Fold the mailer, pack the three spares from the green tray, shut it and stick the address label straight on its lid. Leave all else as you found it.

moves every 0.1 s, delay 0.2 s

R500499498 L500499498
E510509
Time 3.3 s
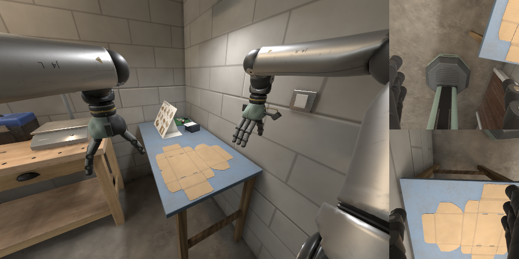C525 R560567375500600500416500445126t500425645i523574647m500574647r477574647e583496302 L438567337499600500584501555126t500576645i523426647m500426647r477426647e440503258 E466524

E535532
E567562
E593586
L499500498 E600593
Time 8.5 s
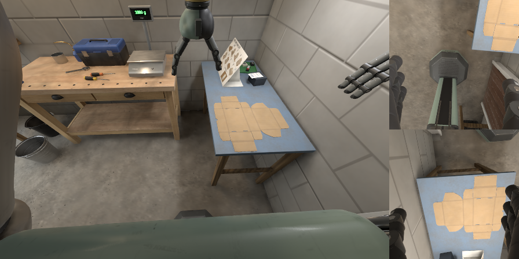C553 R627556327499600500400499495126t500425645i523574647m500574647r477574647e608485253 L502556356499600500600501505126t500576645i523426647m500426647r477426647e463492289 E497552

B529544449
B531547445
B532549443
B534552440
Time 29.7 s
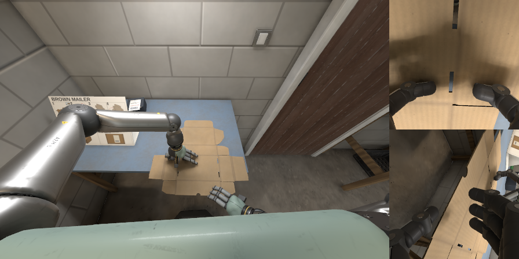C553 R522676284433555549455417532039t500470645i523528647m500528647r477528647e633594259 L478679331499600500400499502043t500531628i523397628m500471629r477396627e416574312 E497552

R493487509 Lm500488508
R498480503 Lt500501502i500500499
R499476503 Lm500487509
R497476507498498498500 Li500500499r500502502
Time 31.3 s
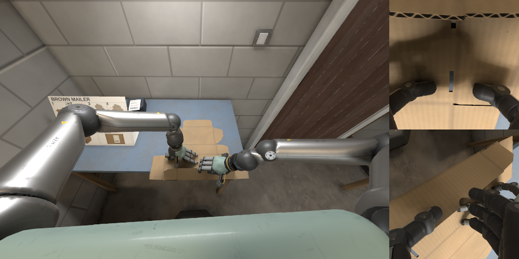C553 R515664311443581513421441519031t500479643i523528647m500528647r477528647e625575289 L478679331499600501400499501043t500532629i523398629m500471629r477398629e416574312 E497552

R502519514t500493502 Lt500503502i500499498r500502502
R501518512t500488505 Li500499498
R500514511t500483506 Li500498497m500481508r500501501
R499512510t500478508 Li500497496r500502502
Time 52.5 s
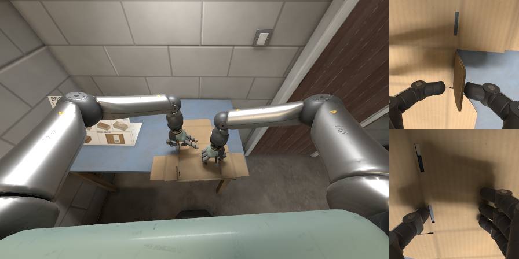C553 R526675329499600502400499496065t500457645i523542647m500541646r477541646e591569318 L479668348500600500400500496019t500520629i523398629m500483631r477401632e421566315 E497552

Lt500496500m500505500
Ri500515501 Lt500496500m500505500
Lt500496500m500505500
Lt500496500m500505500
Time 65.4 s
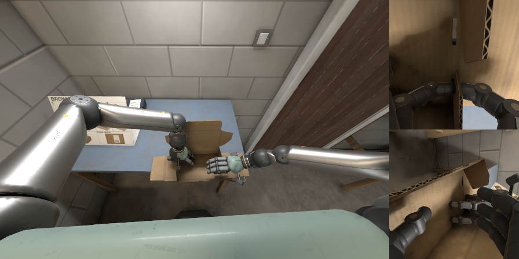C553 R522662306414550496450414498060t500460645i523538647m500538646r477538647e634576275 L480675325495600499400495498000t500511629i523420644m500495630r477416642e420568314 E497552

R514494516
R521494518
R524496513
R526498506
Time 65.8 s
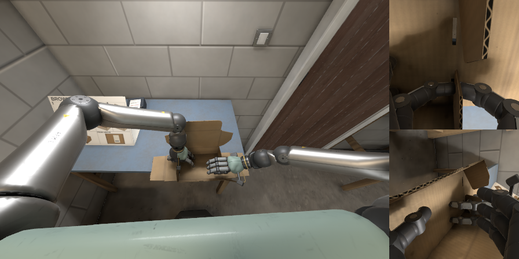C553 R525660310414550496450414498060t500460645i523538647m500538646r477538647e635574274 L480675325495600499400495498000t500511629i523420644m500495630r477416642e420568314 E497552

R526500500500502500500
R522502494500508499500
R520502490500514499500
R519502488499517499500
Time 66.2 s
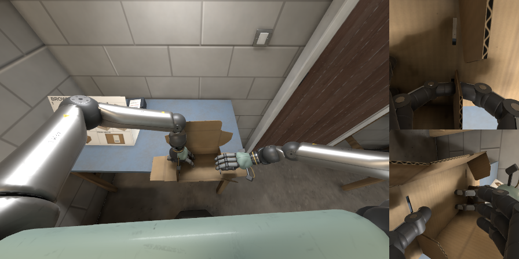C553 R537660311414551501449414500060t500460645i523538647m500538646r477538647e639571268 L480675325495600498400495498000t500511629i523420644m500495630r477416642e420568314 E497552

R519502488499517498500
R519502489500516498500
R519502489500516499500
R519502489499516499500
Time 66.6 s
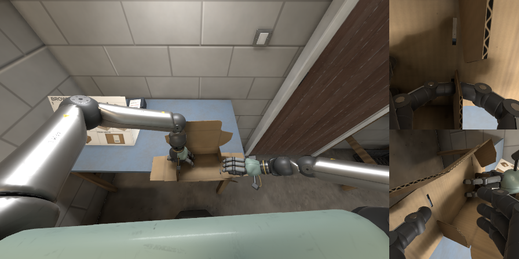C553 R546661307418553521449415514060t500460645i523538647m500538646r477538647e643566255 L480675326495600499400495498000t500511629i523420644m500495630r477416642e420569314 E497552

R519502489499517498500
R519501489500517498500
R516501491500514499500
R509501495
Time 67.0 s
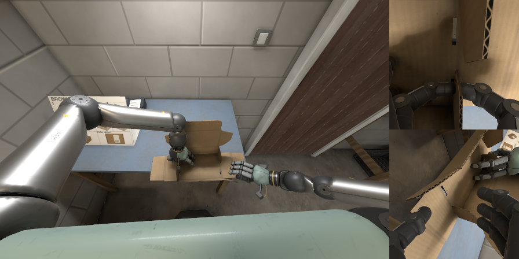C553 R553661303426555538451417526060t500460645i523538647m500538646r477538647e645561246 L480675326495600499400495498000t500511629i523420644m500495630r477416642e420569314 E497552

hold
hold
hold
hold
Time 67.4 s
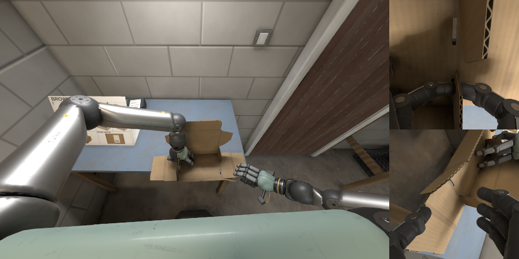C553 R556662301430556544453417530060t500460645i523538647m500538646r477538647e646560245 L480675326495600499400495498000t500511629i523420644m500495630r477416642e420569314 E497552

hold
R501501500
hold
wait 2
R499501494500493500500
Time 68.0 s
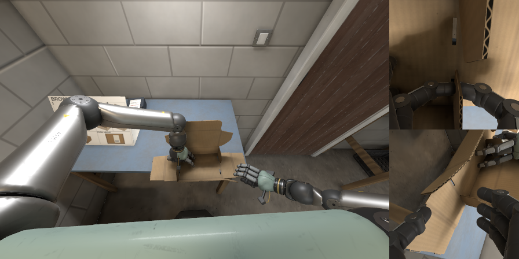C553 R557662301430556544453417530060t500460645i523538647m500538646r477538647e646560245 L480675326495600499400495498000t500511629i523420644m500495630r477416642e420569314 E497552

R498501488501486501500
R499501486501483502500
R499502485501483502500
R497502486501482502500
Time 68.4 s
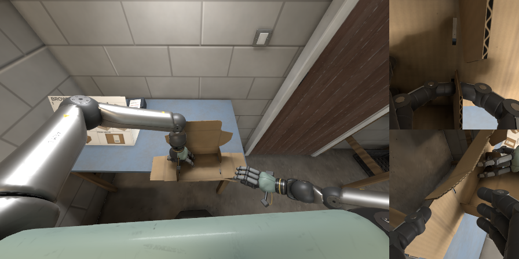C553 R556662297423554533450416521060t500460645i523538647m500538646r477538647e646559245 L480675326495600499400495498000t500511629i523420644m500495630r477416642e420569315 E497552

R493502487500482502500
R482503489500483502500
R471504492500483502500
R467503495500485501500
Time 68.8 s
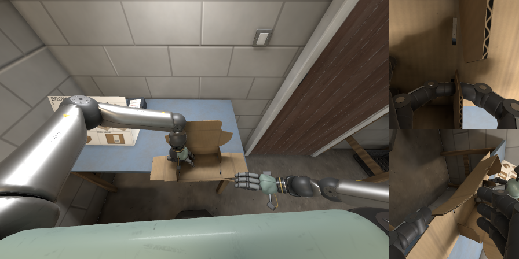C553 R550664290414551510449414505060t500460645i523538647m500538646r477538647e645562249 L480675326495600499400495498000t500511629i523420644m500495630r477416642e420569315 E497552

R470502499500487501500e492516528
R489497510500492500500
R508491522
R512490527
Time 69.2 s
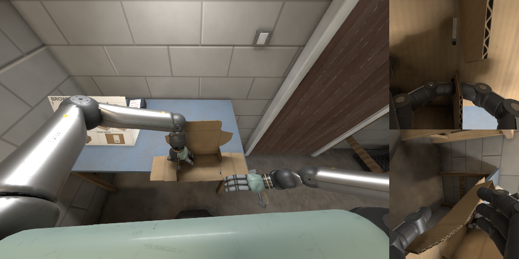C553 R542663292414550496450414497060t500460645i523538647m500538646r477538647e642568259 L480675325495600498400495498000t500511629i523420644m500495630r477416642e420568314 E497552

R506491527
R498492526
R493495524
R488497521
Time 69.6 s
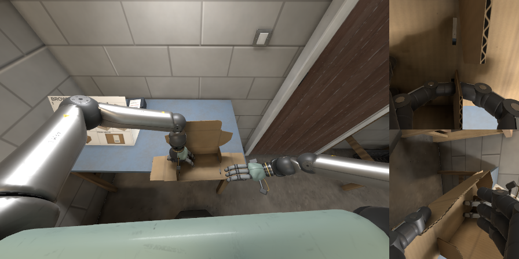C553 R544660304414550496450414497060t500460645i523538647m500538646r477538647e642568261 L480675326495600499400495498000t500511629i523420644m500495630r477416642e420569314 E497552

R484498518
R480499515
R479500510
R479501505
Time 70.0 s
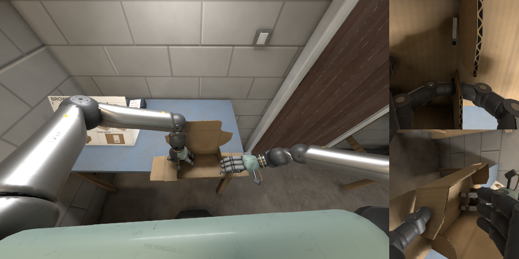C553 R537659310414550496450414497061t500460645i523538647m500538646r477538647e639571268 L480675325495600499400495498000t500511629i523420644m500495630r477416642e420568314 E497552

R479502500
R480502496
R480503492t500501499
R484504489
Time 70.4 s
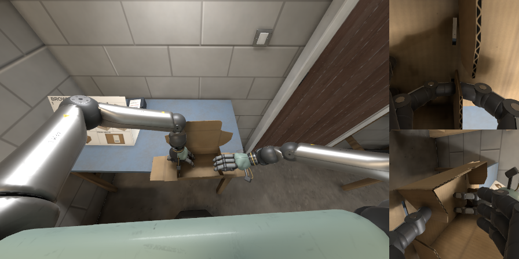C553 R529660310414550496450414497061t500460645i523538647m500538646r477538647e636574272 L480675325495600499400495498000t500511629i523420644m500495630r477416642e420568314 E497552

R487505488e497503505
R491505488
R493505489
hold
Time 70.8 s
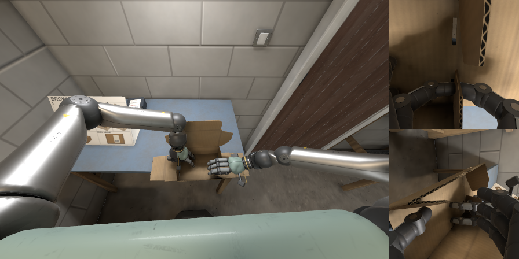C553 R523661306414550496450414497060t500461644i523538647m500538646r477538647e635576274 L480675325495600499400495498000t500511629i523420644m500495630r477416642e420568314 E497552

R500500499t500499501
R506497508
R512494516
R519493517
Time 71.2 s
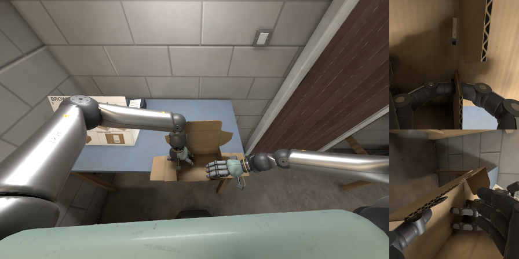C553 R524661306414550496450414497060t500460645i523538647m500538646r477538647e635576274 L480675325495600499400495498000t500511629i523420644m500495630r477416642e420568314 E497552

R523495513
R525497508
R525499503500501500500
R522501496499507500500
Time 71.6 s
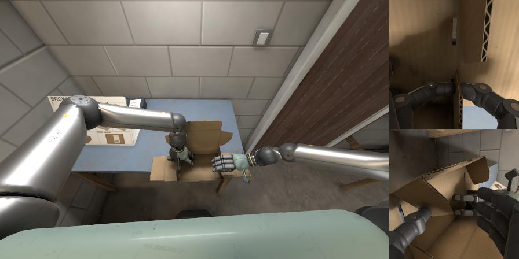C553 R534659311414550496450414497061t500460645i523538647m500538646r477538647e637573271 L480675325495600499400495498000t500511629i523420644m500495630r477416642e420568314 E497552

R520502491499513499500
R519502488500516498500
R519502489500516498500
R519502490499516499500
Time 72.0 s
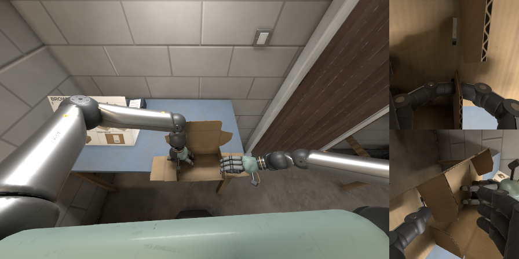C553 R542660308416552512448415507061t500460645i523538647m500538646r477538647e642569261 L480675326495600499400495498000t500511629i523420644m500495630r477416642e420568314 E497552

R520503490499517499500
R519503490500516498500
R519502490500516498500
R519502489500517498500
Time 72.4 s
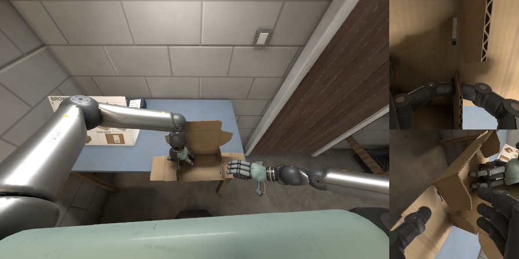C553 R550661305421554529449416519061t500460645i523538647m500538646r477538647e645563250 L480675326495600499400495498000t500511629i523420644m500495630r477416642e420568314 E497552

R517502490500515499500
R510501494500509499500
hold
R500501500
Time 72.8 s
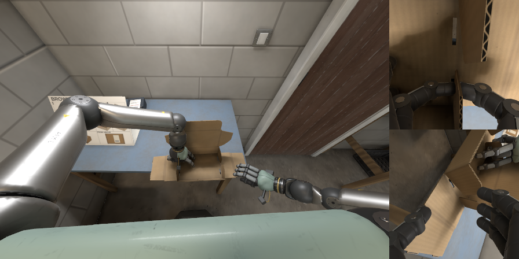C553 R557662301430556544453417529061t500460645i523538647m500538646r477538647e646560245 L480675326495600499400495498000t500511629i523420644m500495630r477416642e420569315 E497552

hold
R500500500
hold
Rt500498501i500504500m500502501r500503500
Rt500490502i500515501m500511502r500520501
Rt500479503i500543495m500523502r500540497
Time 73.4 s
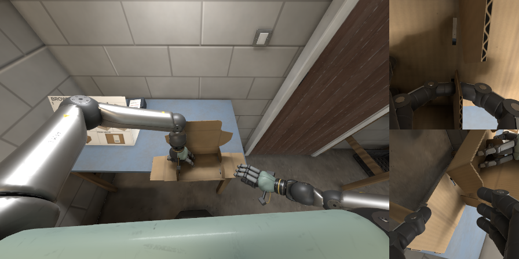C553 R557662301430556544452417529061t500459645i523539647m500539647r477539647e646559245 L480675326495600499400495498000t500511629i523420644m500495630r477416642e420569314 E497552

Rt500470500i500548491m500530500r500551488
Rt500472498i500547483m500526498r500540487
Ri500527486r500523488
Ri500515489r500512491
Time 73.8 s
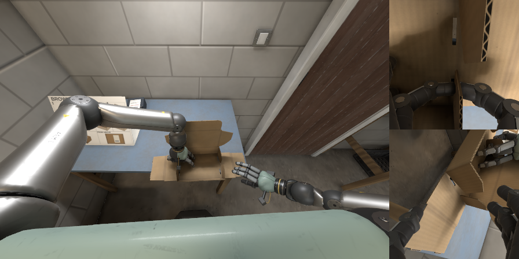C553 R557662301430556544452417529116t500434647i523587640m500567648r477587640e646559245 L480675326495600499400495498000t500511629i523420644m500495630r477416642e420569314 E497552

Ri500507494r500509492
Rr500507494
Rt500503500m500497500
Rt500507500m500493500r500502499
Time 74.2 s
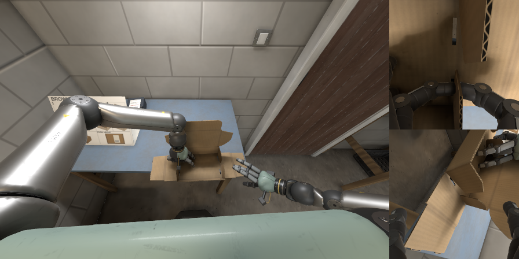C553 R557662301430556544452417529126t500424645i523602630m500574647r477600630e646559245 L480675326495600499400495498000t500511629i523420644m500495630r477416642e420569314 E497552

Rt500510500m500490500
Rt500510499m500490499
Rt500509499m500490499
Rt500508499m500489499
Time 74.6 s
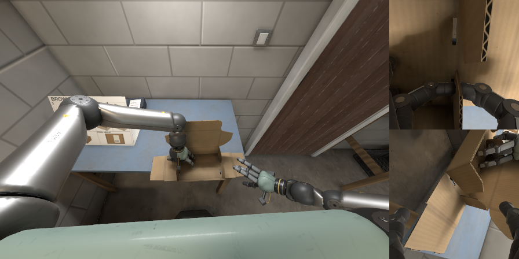C553 R557662301430556544452417529112t500434646i523602629m500563647r477603629e646559245 L480675326495600499400495498000t500511629i523420644m500495630r477416642e420569314 E497552

Rt500507500m500489500
Rt500506500m500489500
Rt500507500m500488501
Rt500508500m500488501
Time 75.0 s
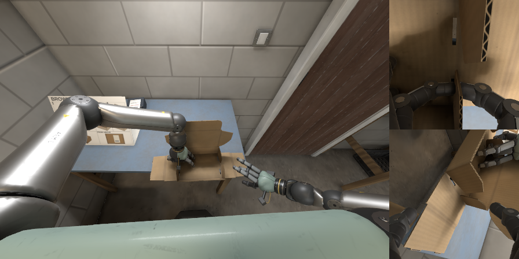C553 R557662301430556544452417529091t500442645i523602629m500551646r477602629e646560245 L480675326495600499400495498000t500511629i523420644m500495630r477416642e420569314 E497552

Rt500508500m500495500
Rt500509500m500495500
Rt500509500m500497500
Rt500509500m500497500
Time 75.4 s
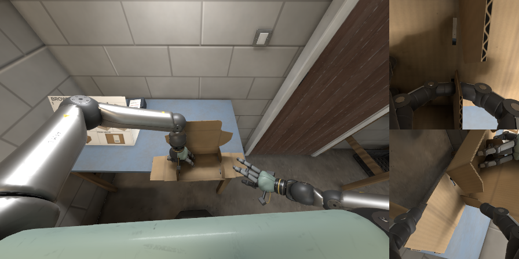C553 R557662301430556544452417529074t500450645i523602629m500541647r477602629e646560245 L480675326495600499400495498000t500511629i523420644m500495630r477416642e420569314 E497552

Rt500501500m500494500
Rt500511499i500496503m500477495r500496503
Rt500499500i500501500m500500499r500501500
Rt500502499m500505500r500501499
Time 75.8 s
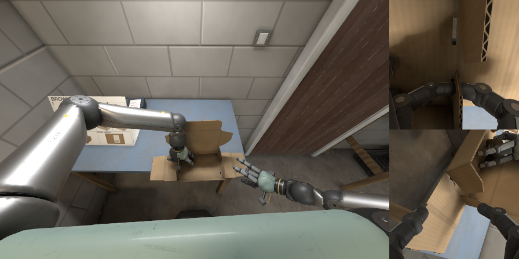C553 R557662301430556544452417529059t500456645i523602629m500533646r477602630e646560245 L480675326495600499400495498000t500511629i523420644m500495630r477416642e420569314 E497552

Rt500503500m500510502
Rt500502500m500506501
hold
hold
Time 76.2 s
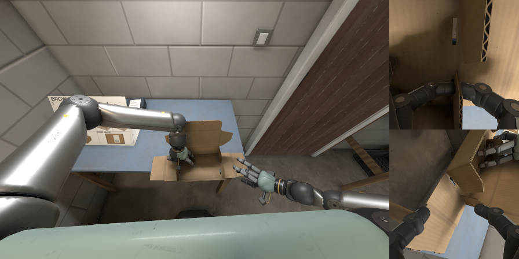C553 R557662301430556544452417529059t500460645i523603629m500537647r477602629e646559245 L480675326495600499400495498000t500511629i523420644m500495630r477416642e420569314 E497552

R503514501
R506527503
R504530508
R500524513
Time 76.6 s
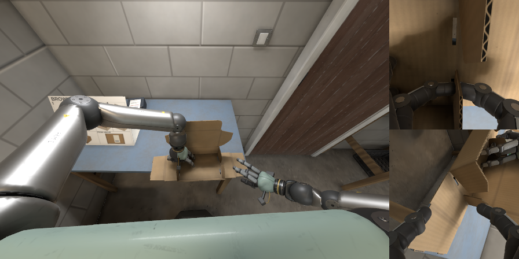C553 R559669302430556544452417529060t500460645i523603629m500538647r477602629e645563248 L480675326495600499400495498000t500511629i523420644m500495630r477416642e420569315 E497552

R494515519
R491504522
R492493515
R496487505
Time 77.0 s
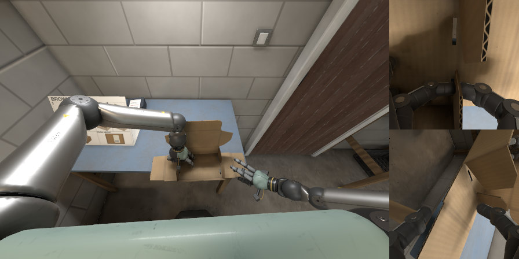C553 R556674310430556544453417529060t500460645i523603629m500538647r477602629e643570254 L480675326495600499400495498000t500511629i523420644m500495630r477416642e420568314 E497552

R499481501501495502500
R499477500502489504500
R498475501502486506500
R496475501503486508500
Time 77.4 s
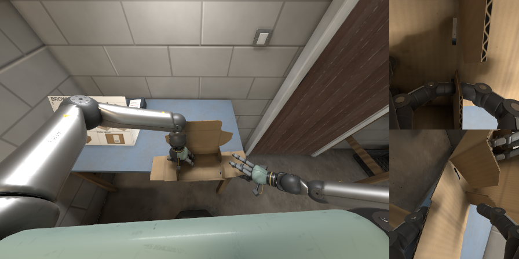C553 R555666310424552538453415523061t500459645i523603629m500538647r477602629e644566252 L480675326495600499400495498000t500511629i523420644m500495630r477416642e420569314 E497552

R494475501504485510500
R491476502504486511500
R489479502503487513500
R487482502503487514500t500503499
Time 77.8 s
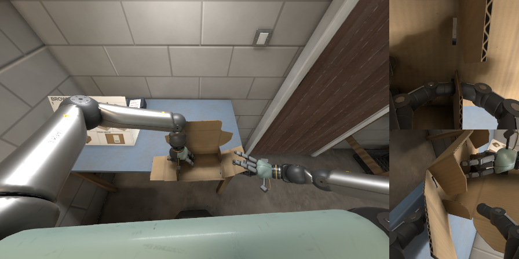C553 R552656310412540525461408511062t500458645i523603629m500538647r477602629e644565252 L480675326495600499400495498000t500511629i523420644m500495630r477416642e420568314 E497552

R486485502503488514500e494512520
R486488503502489515500
R486491503501489516500t500503500
R486495502501490516500
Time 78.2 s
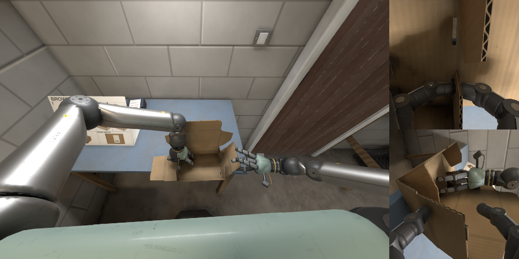C553 R546648311402517507483401501060t500460644i523603629m500538647r477602629e642569260 L480674326495600499400495498000t500511629i523420644m500495630r477416642e420568314 E497552

R487498502501492517500
R489501502500493517500t500503500m500498500
R497512501501496512500t500503500i500499501m500496500
R503523500503499505500t500510499i500495504m500484498r500496503
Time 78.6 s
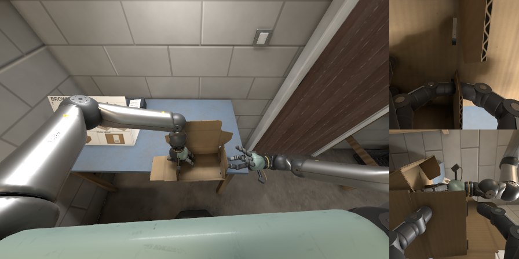C553 R541647311400493495507400500057t500462645i523603629m500537647r477602629e636581268 L480674325495600499400495498000t500511629i523420644m500495630r477416642e420568314 E497552

R501525499503501496500t500520496i500494505m500468491r500494505
R496522500501501489500t500524493i500494505m500464487r500494505
R494516500501501485500t500497502i500503497m500507502r500503498
R495512500501501483500t500487504
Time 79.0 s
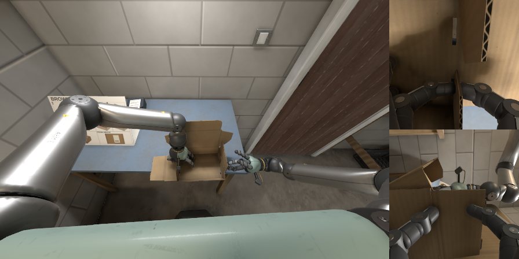C553 R541657311400498495502400497015t500478642i523598633m500511640r477598633e632586271 L480674326495600499400495498000t500511629i523420644m500495630r477416642e420568314 E497552

R495508500500501483500t500481506i500505496
R494504500500500484500t500494502m500508503
R493501499501500483500t500499500m500507502
R492500499501500481500t500502499m500506502e505478502
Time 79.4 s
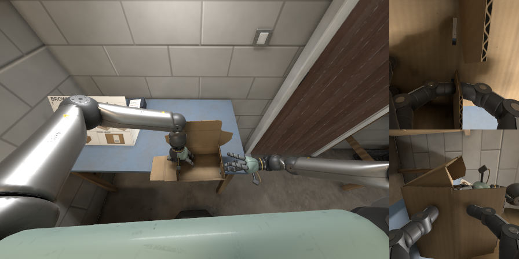C553 R539661311403524496476403496041t500467646i523603629m500526646r477603629e635578272 L480674325495600499400495498000t500511629i523420644m500495630r477416642e420568314 E497552

R492500499501501481500m500506502
R492500499501501481500t500502500m500502501
R493502499500501480500t500504499m500495499
R494502500500500481500t500511498i500497502m500482496r500497502
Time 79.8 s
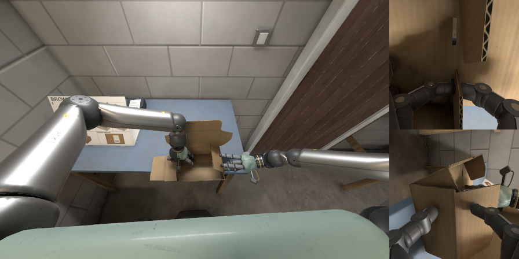C553 R538662311412547498453412494044t500469645i523603629m500531647r477603629e637570272 L480675326495600499400495498000t500511629i523420644m500495630r477416642e420568314 E497552

R496502500500500488500t500507499i500496504m500488498r500496504
R498502500500500494500t500503500m500491499
Rt500496501i500502498m500500501r500503498
Rt500494501i500503497
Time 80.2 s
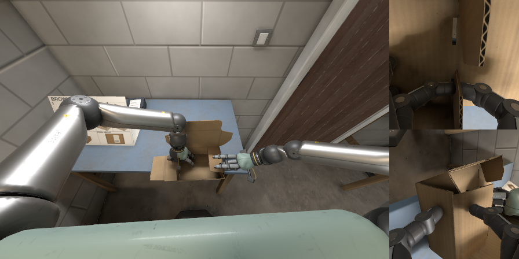C553 R537661311421562498439421494035t500475644i523599632m500528646r477599632e638567273 L480675326495600499400495498000t500511629i523420644m500495630r477416642e420569315 E497552

Rt500499501
R497504500500498495500t500506499i500500501m500491499r500500499
R496505500500495492500i500497503r500499501
R496505499501493490500i500495504r500499501
